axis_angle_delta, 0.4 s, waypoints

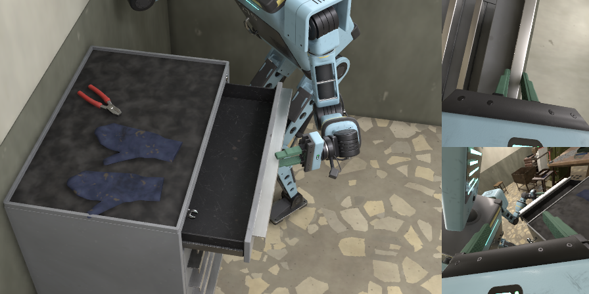R 410 -93 393, -36 89 -29, 93 32 -18, 110. L 412 517 64, 96 -27 1, -1 1 100, 24. Camera 1243 1471 1382, -39 -59 -71, -83 56 -1

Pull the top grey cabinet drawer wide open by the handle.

right position: -0.1 0.0 0.0
left position: -9.0 9.2 0.2; rotation: -0.15 0.64 0.76 0.8; gripper: 0.0
